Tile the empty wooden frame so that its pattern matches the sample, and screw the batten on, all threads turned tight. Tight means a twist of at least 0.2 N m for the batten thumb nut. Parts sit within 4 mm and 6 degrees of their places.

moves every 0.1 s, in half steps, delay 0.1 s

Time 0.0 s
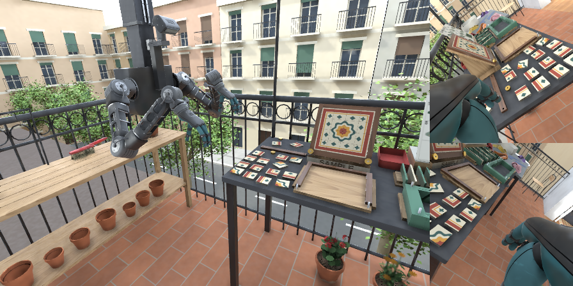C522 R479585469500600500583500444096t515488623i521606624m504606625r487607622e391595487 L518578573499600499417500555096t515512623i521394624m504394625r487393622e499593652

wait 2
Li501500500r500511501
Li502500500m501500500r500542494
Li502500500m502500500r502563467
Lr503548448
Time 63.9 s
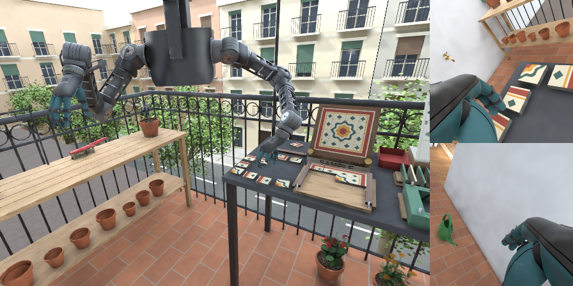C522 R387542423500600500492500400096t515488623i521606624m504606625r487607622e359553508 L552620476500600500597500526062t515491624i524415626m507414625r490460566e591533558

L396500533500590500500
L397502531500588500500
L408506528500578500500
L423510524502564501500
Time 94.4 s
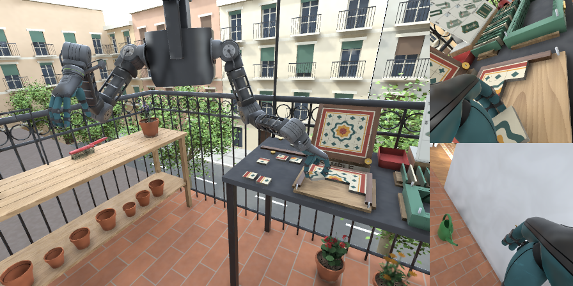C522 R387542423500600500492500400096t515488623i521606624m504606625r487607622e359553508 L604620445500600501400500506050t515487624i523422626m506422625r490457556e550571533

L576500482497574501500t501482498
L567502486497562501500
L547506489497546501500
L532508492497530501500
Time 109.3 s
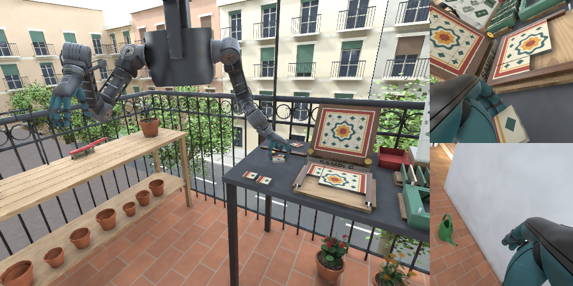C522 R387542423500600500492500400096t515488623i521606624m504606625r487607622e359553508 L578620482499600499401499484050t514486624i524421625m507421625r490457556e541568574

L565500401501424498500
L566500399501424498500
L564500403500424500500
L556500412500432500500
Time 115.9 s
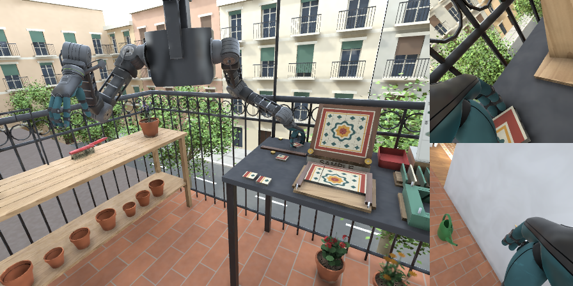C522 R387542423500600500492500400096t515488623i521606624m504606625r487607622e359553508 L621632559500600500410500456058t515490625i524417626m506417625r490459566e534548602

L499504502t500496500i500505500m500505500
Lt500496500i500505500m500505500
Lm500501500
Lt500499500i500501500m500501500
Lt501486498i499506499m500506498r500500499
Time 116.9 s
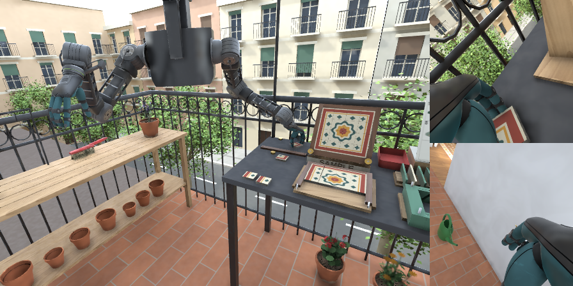C522 R387542423500600500492500400096t515488623i521606624m504606625r487607622e359553508 L621631559500600500410500456049t515488624i524423625m506423625r490459561e534547603

L489454487500502500500t501479497i499511499m500511498r500500497
L476450464500508500500t501481497i499510499m500510498
L459458441500514500500t501484498i499509499m500509498r500499497
L440472413500520500500t501486498i499508499m500508498e493506496
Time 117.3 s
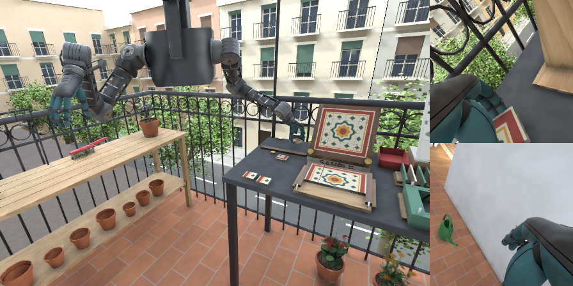C522 R387542423500600500492500400096t515488623i521606624m504606625r487607622e359553508 L616622552501600500408501461050t515488624i524423626m506423626r490459558e532545605

L430484394499522502500t500487499i499507499m500507498e500516487
L432492382499524502500r499499499e511526476
L439496376500526500500e519534465
L447500374500528500500t501484498m500508498r500499499e533538456
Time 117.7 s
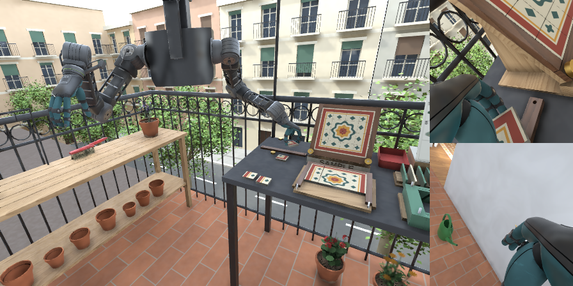C522 R387542423500600500492500400096t515488623i521606624m504606625r487607622e359553508 L602620529500600500403500477051t515489624i523424625m507424625r490458556e534550601

L454500371499528502500t501482498i500508499e572524455
L465500367499528502500e595518447
L476498367500530500500e584526429
L486500365500530500500t501483498e563534416
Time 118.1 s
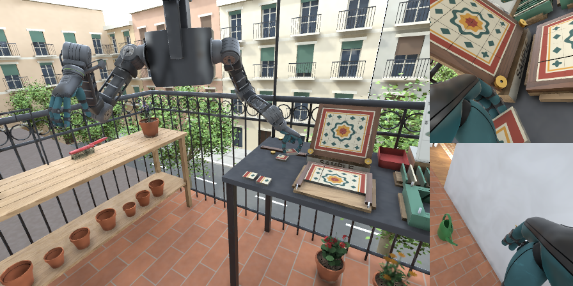C522 R387542423500600500492500400096t515488623i521606624m504606625r487607622e359553508 L594620498500600500400500500050t515489624i524424625m507423625r490457556e549555589

L496502364499530502500e555534407
L510500364499530502500e553528401
L520498365500530500500e552520399
L533498368500528500500e552510396
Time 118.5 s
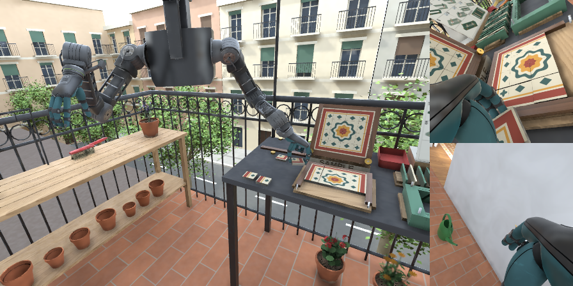C522 R387542423500600500492500400096t515488623i521606624m504606625r487607622e359553508 L596620473500600501402500519050t515489624i524424625m507423625r490457556e561561569

L542498371500528500500e547502396
L552498374499528502500t502484498i499507499m499508498e543496396
L559500377497528501500e537488397
L566500381497526501500e534482395
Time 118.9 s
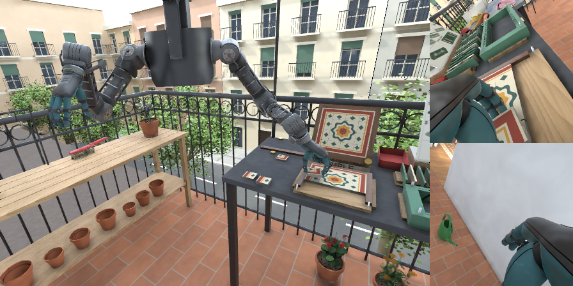C522 R387542423500600500492500400096t515488623i521606624m504606625r487607622e359553508 L606620447500600501408499538050t516489624i524424625m506424625r490457556e570561547

L571498389498526499500
L569500401498522499500
L562504420498518499500
L544508444500512500500
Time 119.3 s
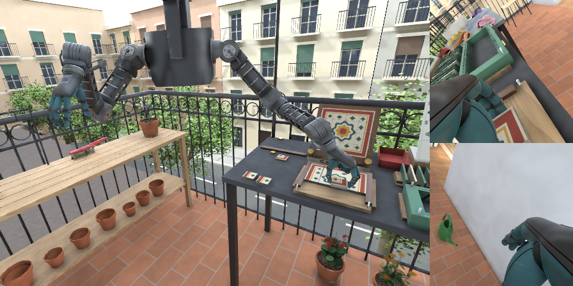C522 R387542423500600500492500400096t515488623i521606624m504606625r487607622e359553508 L620620426500600500415500552050t516489624i524423625m506424625r490457556e574556526

L530508466500508500500
L513508484
Lt500484498
hold
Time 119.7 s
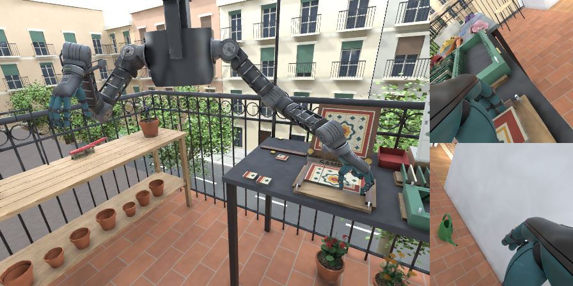C522 R387542423500600500492500400096t515488623i521606624m504606625r487607622e359553508 L624621422500600501417500555050t516489624i524423625m506424625r490457556e574554520

L499502502498500499500
L500500500
hold
L500502500
L499518502500502500500
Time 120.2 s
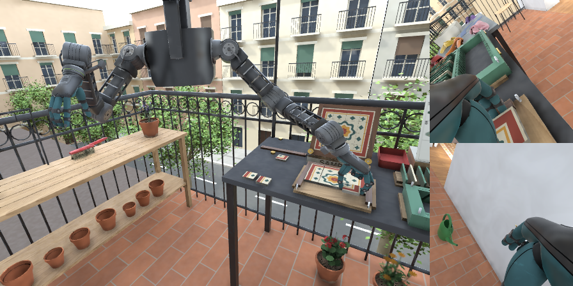C522 R387542423500600500492500400096t515488623i521606624m504606625r487607622e359553508 L624622422500600500417500555050t515489624i524424625m506424625r490457556e573554520

L501532503
L502534505
L504524505
L505514507
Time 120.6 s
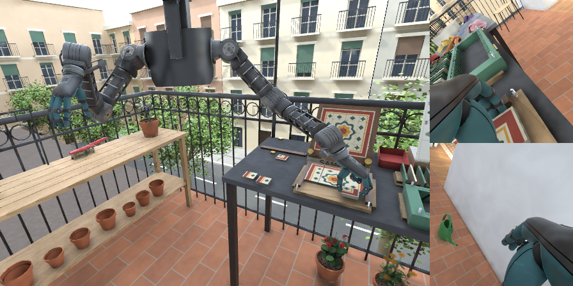C522 R387542423500600500492500400096t515488623i521606624m504606625r487607622e359553508 L624627423500600500417500556050t515489624i524424625m506424625r490457556e572555519

L505508507
L504506505
Lt499488499i500506499m500506499
L501502503497500496500t499496500i500502500m500502500
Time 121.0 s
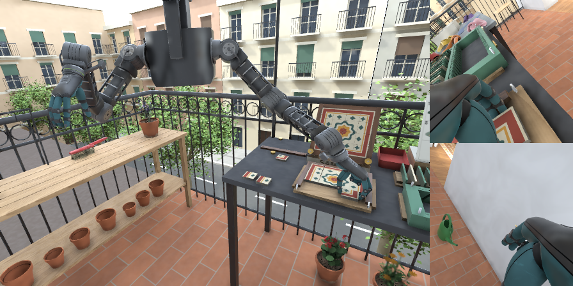C522 R387542423500600500492500400096t515488623i521606624m504606625r487607622e359553508 L625629423500600500417500556050t516489624i524424625m506424625r490457556e572555519

L497498501495500493500t500501500i500499500m500499500
L494494499488498480500t500503500i500497500m500497500
L491490495479498471500t500505500i500495500m500495500
L502492492483498477500t499505500i500492500m500492500r500502504
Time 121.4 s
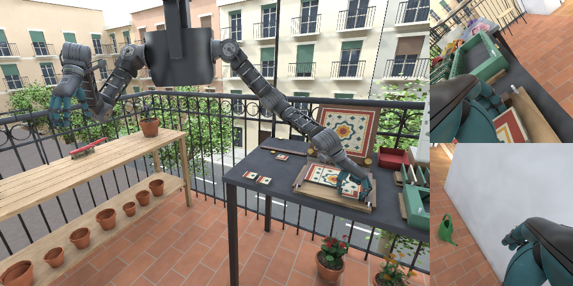C522 R387542423500600500492500400096t515488623i521606624m504606625r487607622e359553508 L625627423513599492418515554057t515492624i524420626m506420626r490457556e570558524

L518498487i500494500m500494500r500503506
L527502483r500502507
L525502486t500497500r500500506
L514502494t501495500
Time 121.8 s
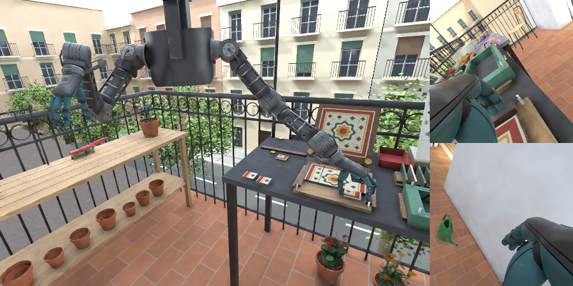C522 R387542423500600500492500400096t515488623i521606624m504606625r487607622e359553508 L628627420516598489418520553069t515499624i524414626m506414626r490460563e570557520

Lt501495500r500500502
Lt500495501
Lt500495501
Lt500496500
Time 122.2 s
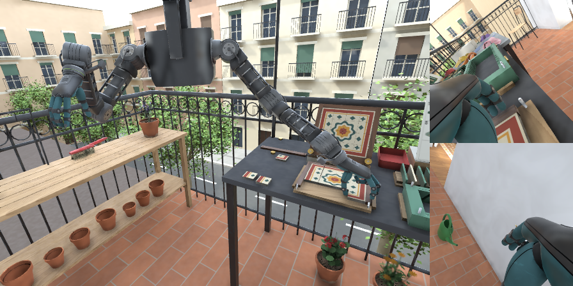C522 R387542423500600500492500400096t515488623i521606624m504606625r487607622e359553508 L629627420517598489418520554066t515495624i524414626m506414626r490460566e570557520

Lt500496500
L494498503t500496500
L487490507500502500500t500496500
L481474510500508500500
L473462517504516502500
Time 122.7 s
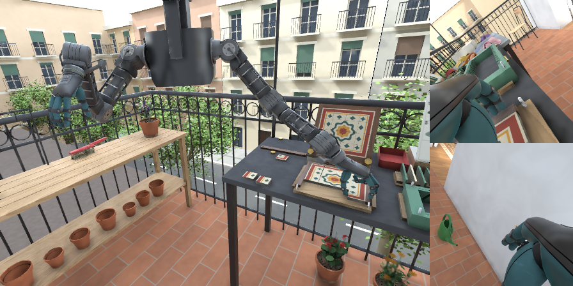C522 R387542423500600500492500400096t515488623i521606624m504606625r487607622e359553508 L628626421516598488419520554062t515491624i524414626m506414626r490460566e571557524

L444466531506534506500t500501500e543478576
L415482545510552510500
L390496557514566512500
L379498560516572513500
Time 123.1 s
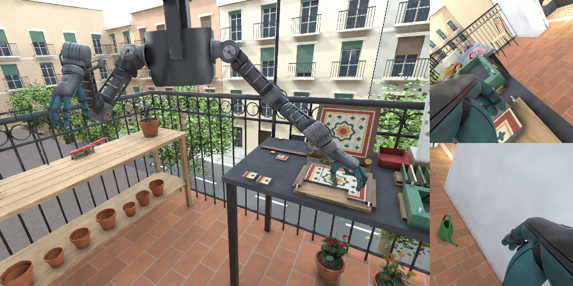C522 R387542423500600500492500400096t515488623i521606624m504606625r487607622e359553508 L615620428510599490436514575062t515492624i524414626m506414626r490460566e580551541

L375500562517574511500
L375500562518574509500
L375500564513574505500e556406514
L375500562505574503500e549406502
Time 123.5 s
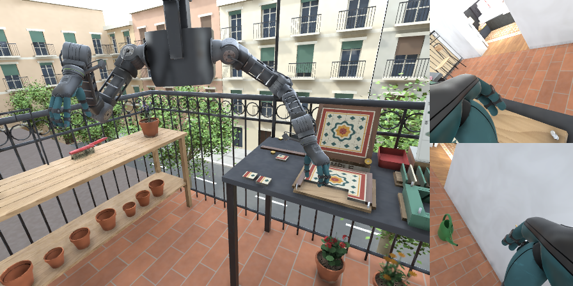C522 R387542423500600500492500400096t515488623i521606624m504606625r487607622e359553508 L589619441501600499481501598063t515492624i524414626m506414626r490460566e592534549

L374502566501572503500e542410486
L377502563501570503500e535414464
L388506556501564503500e527428451
L406512547501556503500e517448448
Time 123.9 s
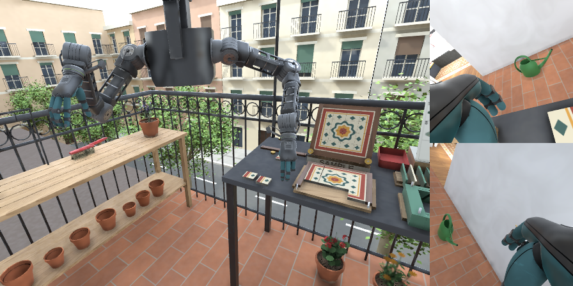C522 R387542423500600500492500400096t515488623i521606624m504606625r487607622e359553508 L564620454501600500531500595063t515492624i524414626m506414626r490460566e599519544

L434520535501540503500
L459526521502526501500
L481520510
L494508503500504500500
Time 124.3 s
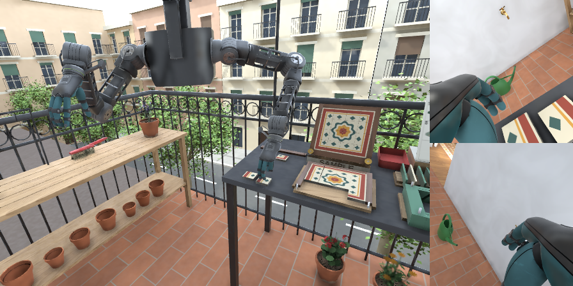C522 R387542423500600500492500400096t515488623i521606624m504606625r487607622e359553508 L551624460500600500554500584063t515492624i524414626m506414626r490460566e599518539

hold
hold
L499522502500498500500
L495544504
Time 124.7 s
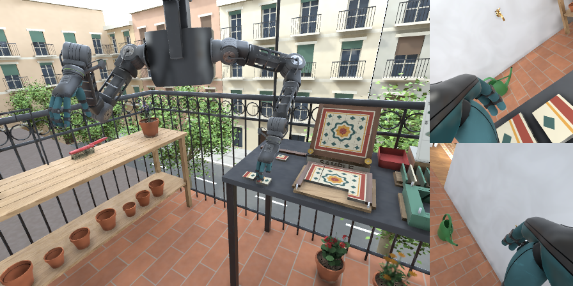C522 R387542423500600500492500400096t515488623i521606624m504606625r487607622e359553508 L551625460500600500555500584063t515492624i524414626m506414626r490460566e599519540

L493544505499498502500t500495500i499502500m500503500
L497524501499498502500i500504500m500505500
L503510499t500495500i500505500m500505500
Lt500501500i500505500m500505500
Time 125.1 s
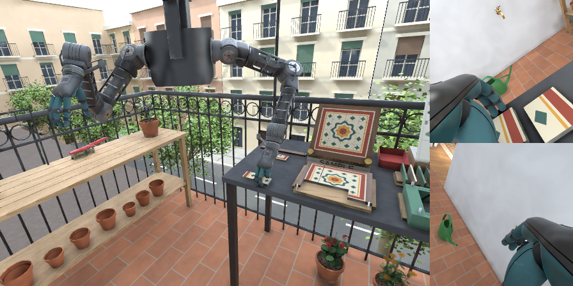C522 R387542423500600500492500400096t515488623i521606624m504606625r487607622e359553508 L550632461499600500553500585056t515488624i524417626m506418626r490460566e597525541

Li500505500m500505500
Lt500494500i500503500m500503500
Lt501479497i499508499m500508498r500500498
Lt502467493i499513498m499513496r500500497
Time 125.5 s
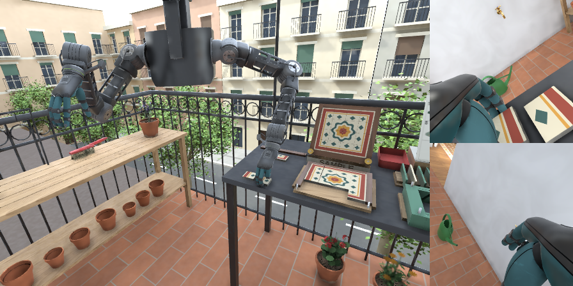C522 R387542423500600500492500400096t515488623i521606624m504606625r487607622e359553508 L550632461499600500553501585052t515488625i524421626m507421626r490460566e597525541

Lt502468493i499515498m499515496r500500497
L500500500t502471493i499516497m499516496r500500497
L500492500t502474495i499514498m500514497r500500497
L500482500t501478496i499512498m500512497r500500497
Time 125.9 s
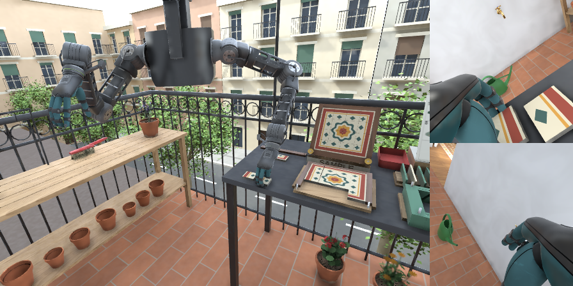C522 R387542423500600500492500400096t515488623i521606624m504606625r487607622e359553508 L550632461499600500553501585049t515485624i524421626m506421625r490460562e597525541

L506464497500496500500t501480497i499510499m500510498r500499497
L514454491500490500500t501483498i499509499m500509498r500499497
L532452483500476500500t501485498i499508499m500508498
L554458472501462498500t501486498i499507499r500499498
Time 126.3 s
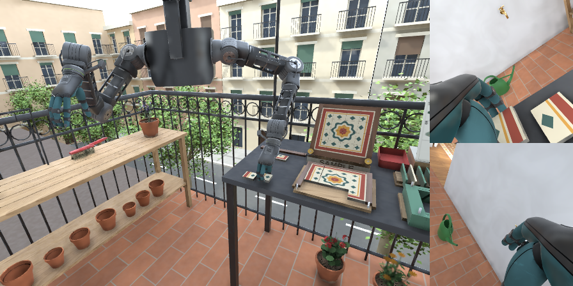C522 R387542423500600500492500400096t515488623i521606624m504606625r487607622e359553508 L553623459499600500546501589050t515486625i524422626m507421625r490459557e599520543

L578470460501444498500
L596482452500430500500t501485498r500499499
L604494450500424500500t501483498i500508499r500499499
L604498450499424497500t501482497i499509499m499509498
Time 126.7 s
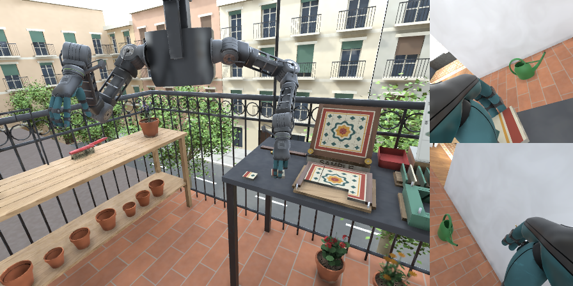C522 R387542423500600500492500400096t515488623i521606624m504606625r487607622e359553508 L569619452499600500509500600050t515487624i524422625m507421625r490458556e593531554

L604500447499424497500i499509499
L604500447498424499500
L605500445498424499500m500509498
L602500446499424497500
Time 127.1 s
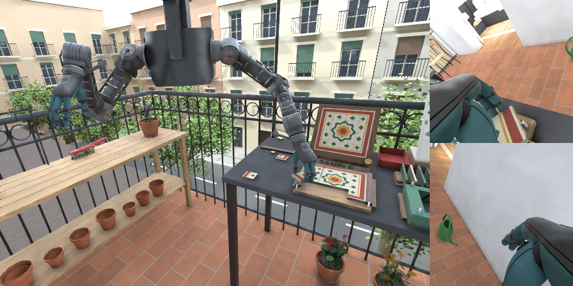C522 R387542423500600500492500400096t515488623i521606624m504606625r487607622e359553508 L591619442499600500456500590050t515486624i523422625m506421625r490457555e582548550

L590502451501432498500
L575504458501444498500
L553506469499460497500
L534508480499474497500
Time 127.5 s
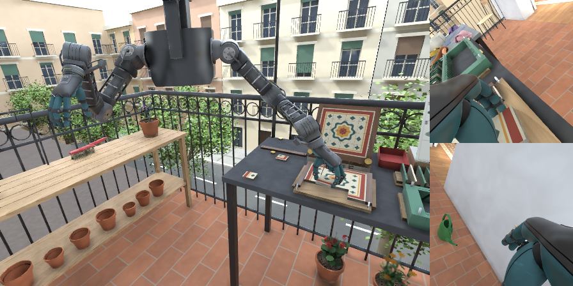C522 R387542423500600500492500400096t515488623i521606624m504606625r487607622e359553508 L608620433499600500421499562050t515486624i523422625m506421625r490457555e575556536

L515506490501488498500
hold
L499498497
L499498497498500499500
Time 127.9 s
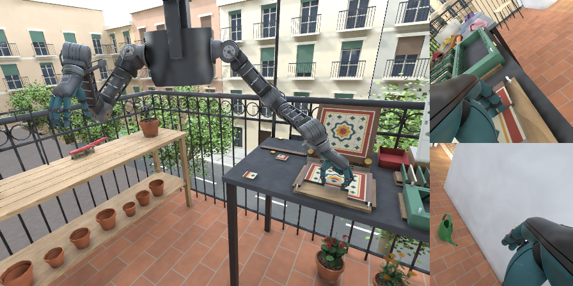C522 R387542423500600500492500400096t515488623i521606624m504606625r487607622e359553508 L611621431499600500416499555050t515486624i523422625m506421625r490457555e574556533

hold
hold
L504518497501500498500
L507534495
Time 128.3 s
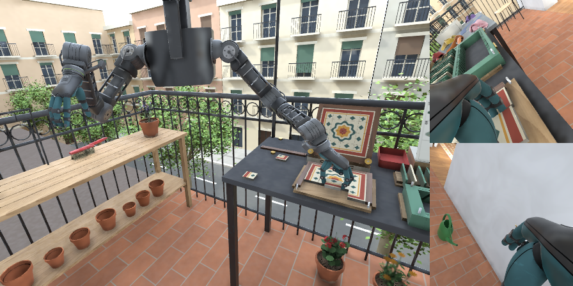C522 R387542423500600500492500400096t515488623i521606624m504606625r487607622e359553508 L611621431500600500416500555050t515486624i523422625m506421625r490457555e574557533

L505536498t500482497
L505524503
L507514508
L505508507
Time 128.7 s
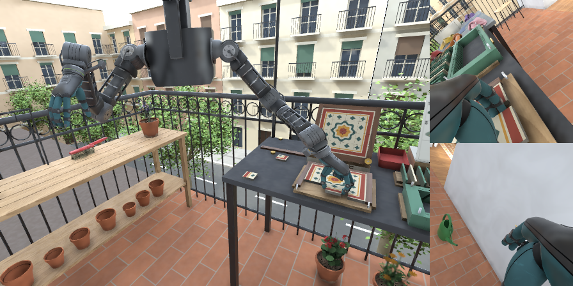C522 R387542423500600500492500400096t515488623i521606624m504606625r487607622e359553508 L613628431500600500416500555050t515486624i523422625m506421625r490457555e572558531

L503506506
L503506504t500486499i500507499m500507499
L501502503497500496500t500495500i500502500m500502500
L499498502496500491500t500501500i500499500m500499500
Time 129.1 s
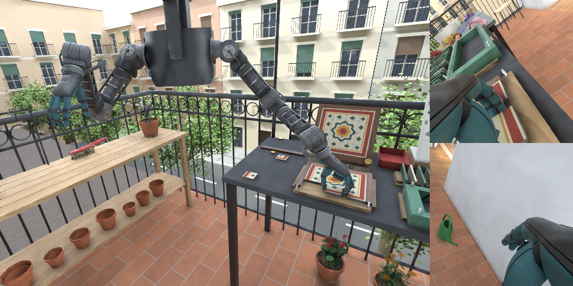C522 R387542423500600500492500400096t515488623i521606624m504606625r487607622e359553508 L613629431501600500416501555051t516487624i524422625m506421625r490457555e572558532

L495492502486500479500t500503500i500497500m500497500
L493488496479500471500t499505500i499495500m500495500
L505492491485500478500i500494500m500494500r500502505e492508511
L522496485494500490500i500496500m500496500r500501505
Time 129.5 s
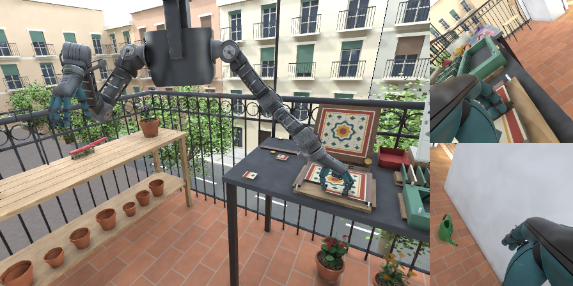C522 R387542423500600500492500400096t515488623i521606624m504606625r487607622e359553508 L613627431515598490418519554059t515491625i523417626m507417626r490457556e570560536

L533498481i500499500m500499500r500501505
L527500487t500499500r500501506
L514500494t500498500
hold
